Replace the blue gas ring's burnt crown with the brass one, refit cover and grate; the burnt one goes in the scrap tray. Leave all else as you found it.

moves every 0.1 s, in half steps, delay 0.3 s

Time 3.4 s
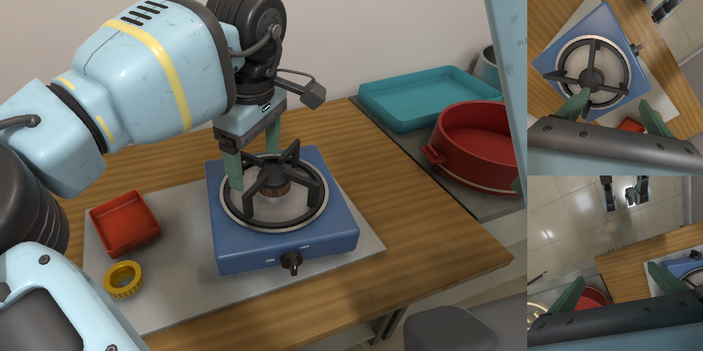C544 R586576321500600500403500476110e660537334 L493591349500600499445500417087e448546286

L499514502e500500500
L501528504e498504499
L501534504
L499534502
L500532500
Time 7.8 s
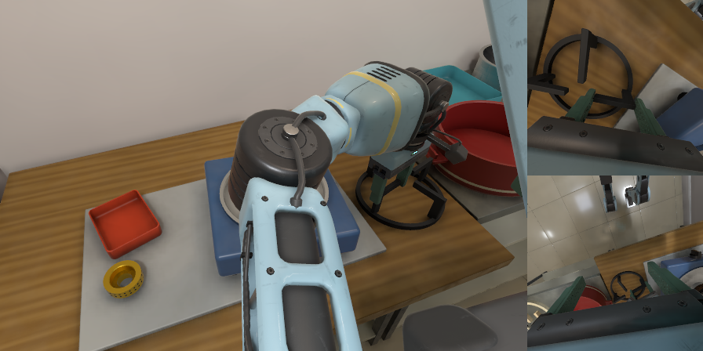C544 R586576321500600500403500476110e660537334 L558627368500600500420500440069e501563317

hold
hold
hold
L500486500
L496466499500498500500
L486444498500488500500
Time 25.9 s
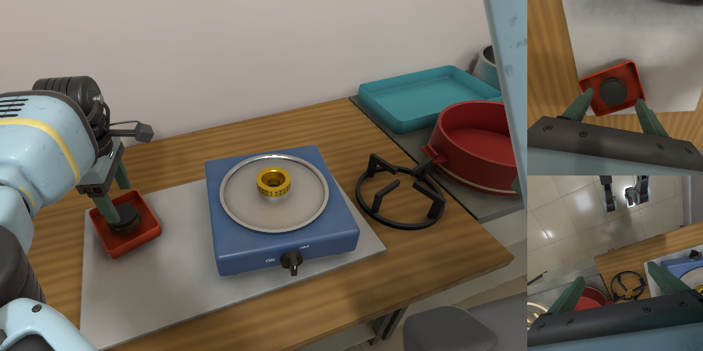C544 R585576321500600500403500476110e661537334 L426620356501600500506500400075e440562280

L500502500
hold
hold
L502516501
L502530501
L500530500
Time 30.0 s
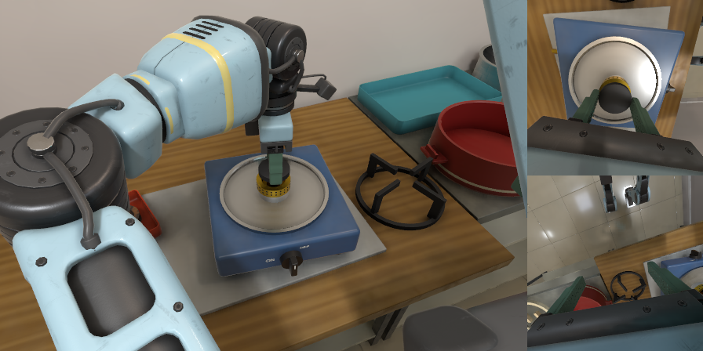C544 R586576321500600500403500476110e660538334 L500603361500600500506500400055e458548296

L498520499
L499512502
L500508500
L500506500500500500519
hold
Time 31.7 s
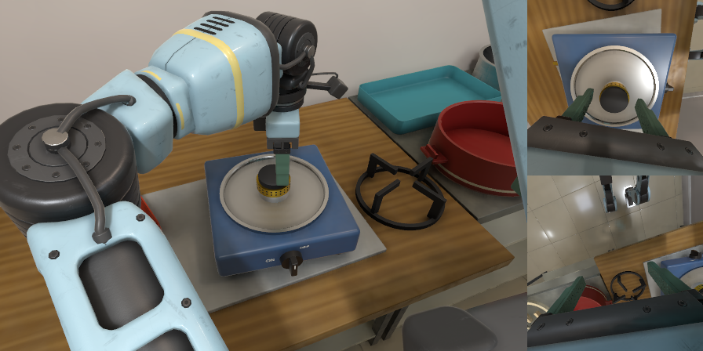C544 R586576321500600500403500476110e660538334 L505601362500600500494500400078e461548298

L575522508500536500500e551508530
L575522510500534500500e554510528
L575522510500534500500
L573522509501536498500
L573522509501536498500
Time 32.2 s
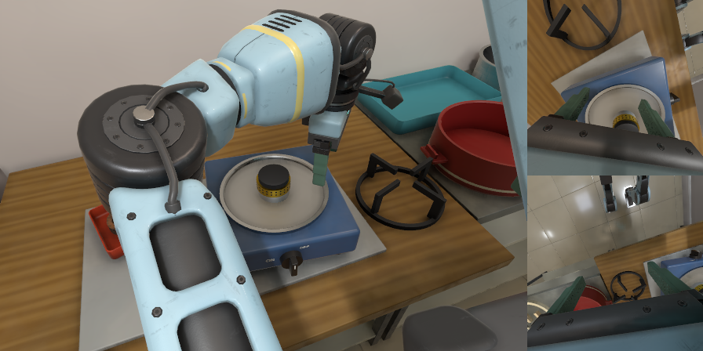C544 R586576321500600500403500476110e660538334 L526605364500600500461500408087e474549307

L573524509502536501500
L573526509502534501500
L569528508500532500500
L551530506500524500500
L532530504501514498500
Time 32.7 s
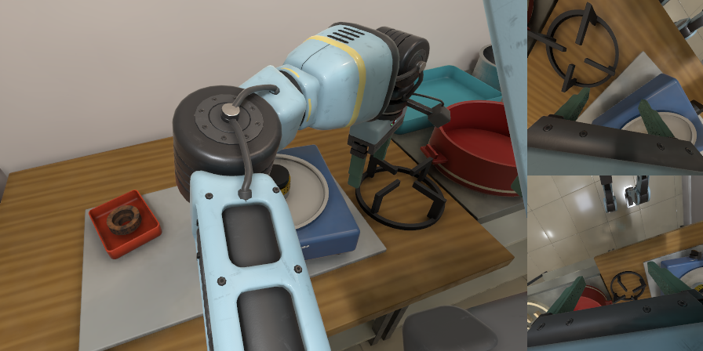C544 R586576321500600500403500476110e660537334 L546611367500600500433500426087e490554314

L514522502501506498500
L504512501
L500506500
hold
hold
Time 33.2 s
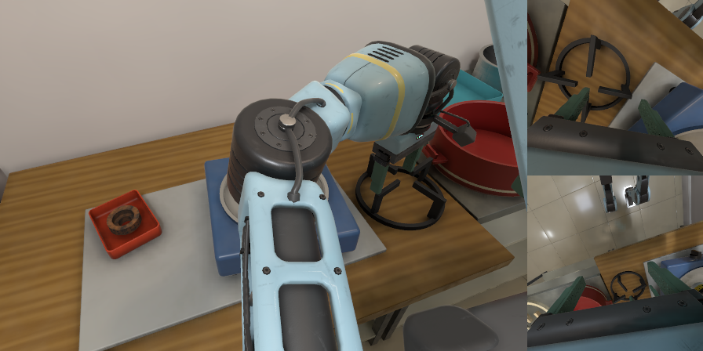C544 R586576321500600500403500476110e660537334 L558619369500600500420500440087e501559317

hold
L500514500
L498528499
L498532499
L499526502
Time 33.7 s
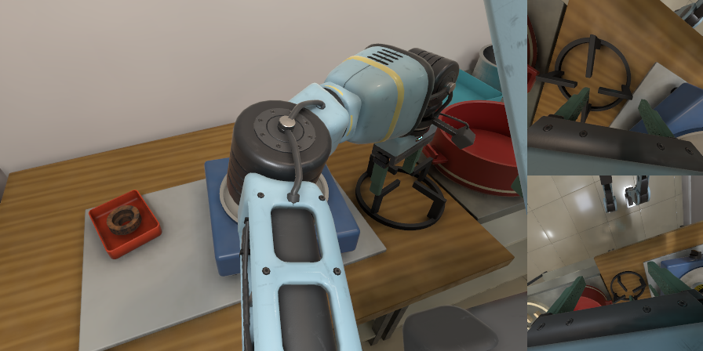C544 R586576321500600500403500476110e660537334 L558620369500600500420500440087e500560317

L500520500
L500514500500500500460
L500508500500500500460
L500506500500500500460
L500504500500500500490
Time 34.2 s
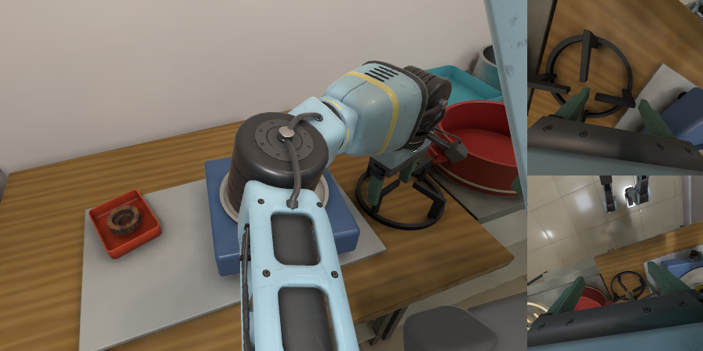C544 R586576321500600500403500476110e660537334 L558627368500600500420500440085e500564317

L500504500500500500490
L500504500500500500490
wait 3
L500486500
L500466500
Re500500500 L497432501502496501500e500458494
L494402498503492497500e490444491
L481390494503490497500e477442486
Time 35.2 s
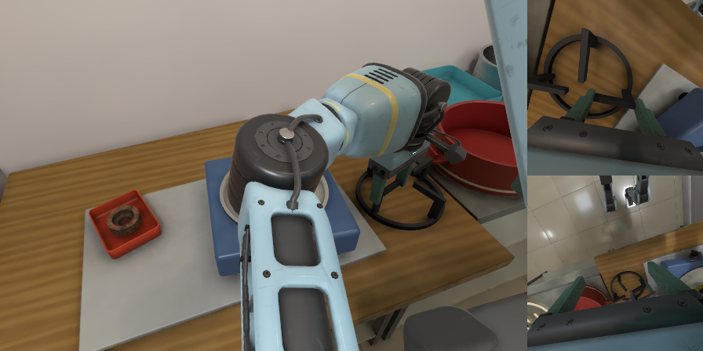C544 R586576321500600499403500476110e660538334 L557627368500600499420499440069e500564317

L463398490503490497500e463446484
L440416484503488499500e440452476
L421434478503488499500e423462472
L409448474501488498500e414472467
L404458472501486498500e408478459
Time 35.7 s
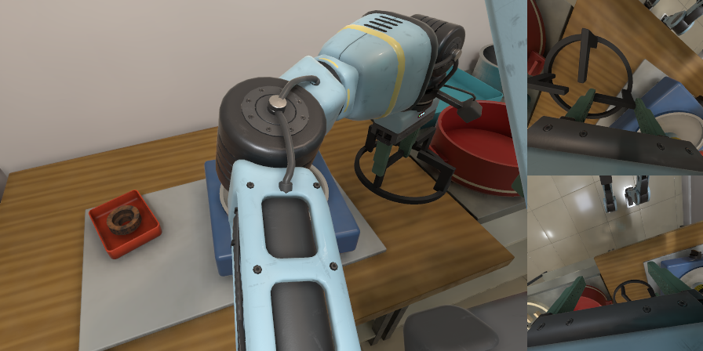C544 R586576321500600500403500476110e660537334 L553604367499600499424499435069e497551314

L400466471501486498500e411486458
L400470471503488499500e413488452
L400476471503488499500e418492450
L399484469503488499500e419498446
L398492471501488498500e422506443
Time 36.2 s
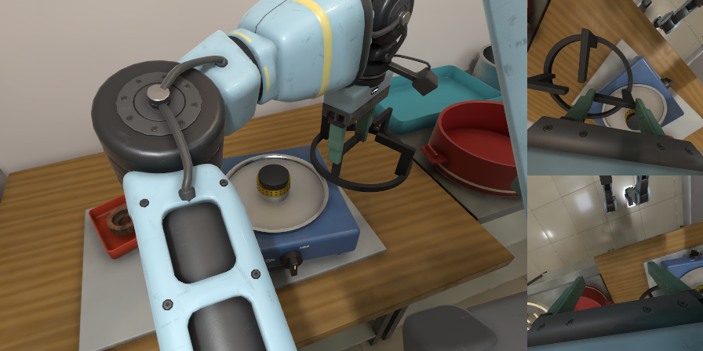C544 R586576321500600499403500476110e661538334 L528592360499600499432498426069e475544305

L404498472503488499500e430508443
L422518476503490499500e442518453
L442534483503492499500e455522464
L469540492501494498500e473522480
L491534497e487516494
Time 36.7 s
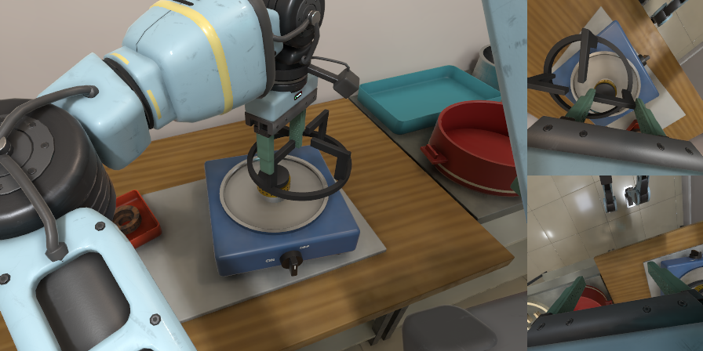C544 R585576321500600499403500476110e661538334 L501590352499600499441499419069e455544291

L500520500e493508496
L502508501
hold
L502496501505500497500
hold
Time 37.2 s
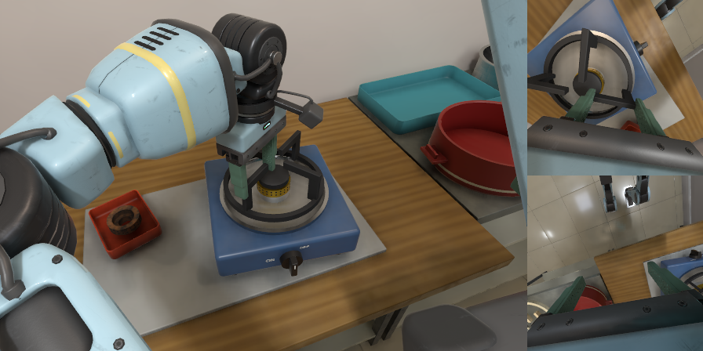C544 R586576321500600500403500476110e660537334 L492599349499600498445498417069e448549287

L500494500
hold
hold
L502506501
L502518501
L500520500
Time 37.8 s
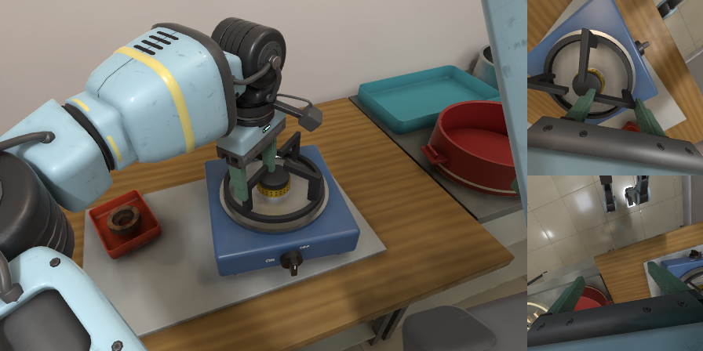C544 R585576321500600500403500476110e660538334 L493600350500600500445499417069e448550287

L500510500
L500504500
L500506500500500500519
hold
hold
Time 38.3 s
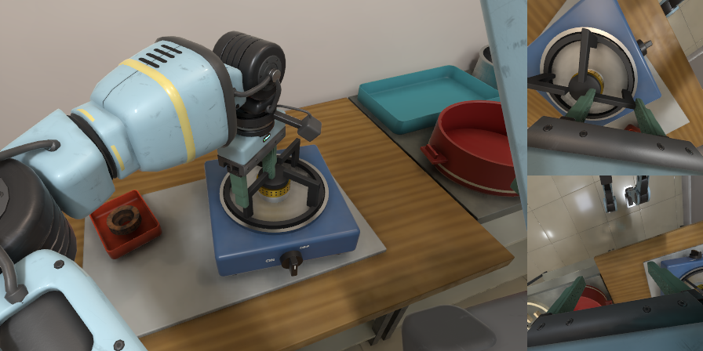C544 R585576321500600499403500476110e660538334 L493604350500600500445500417069e447552287

L501502498
L501502498
hold
hold
L500482500
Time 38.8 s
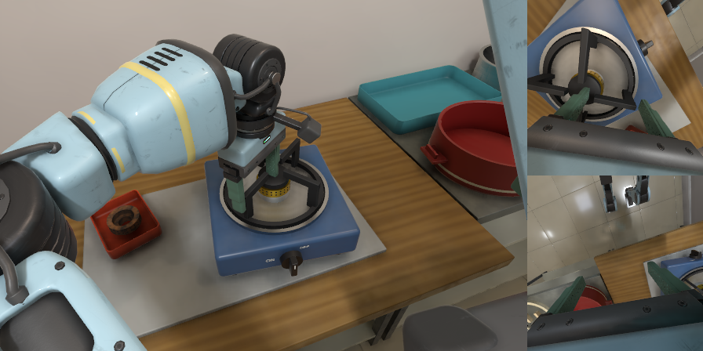C544 R586576321500600500403500476110e660538334 L493605350500600500445500417088e447552287

L500460500
L501434496
L502416486e504462487
L504412468e499456477
L506420449
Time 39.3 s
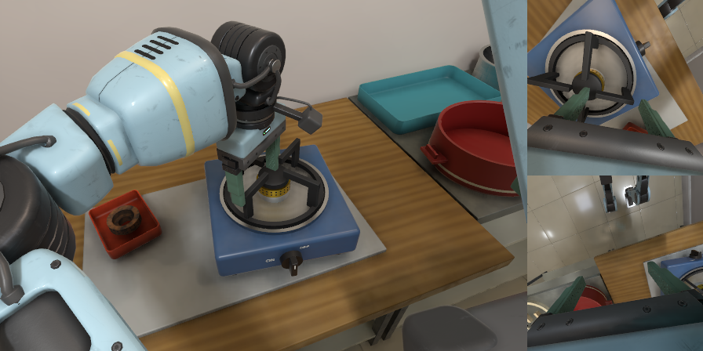C544 R586576321500600500403500476110e660538334 L493599349500600500445500417088e447551287

L505440447
L506462458
L503482478
hold
L500500500
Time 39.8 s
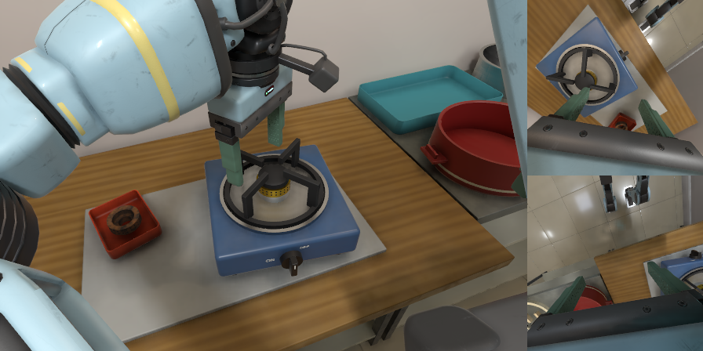C544 R586576321500600500403500476110e661537334 L494579339500600500445500417088e447541281

hold
hold
hold
L500500500
hold
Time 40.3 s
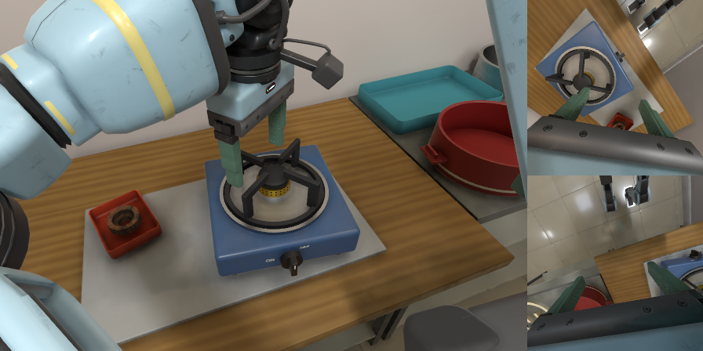C544 R586576321500600500403500476110e661537334 L494578337500600500445500417088e446540279

hold
hold
hold
hold
hold
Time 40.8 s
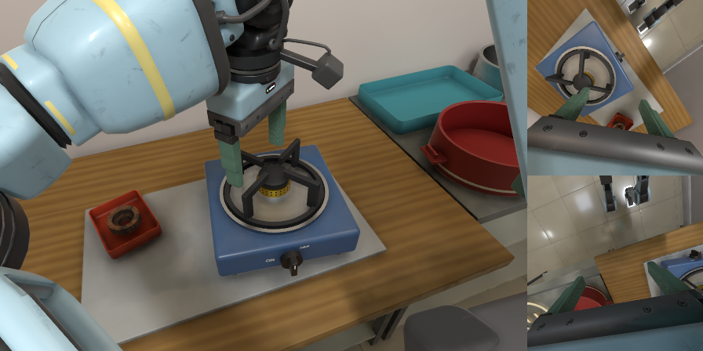C544 R586576321500600500403500476110e661537334 L494578337500600500445500417088e446540279

done
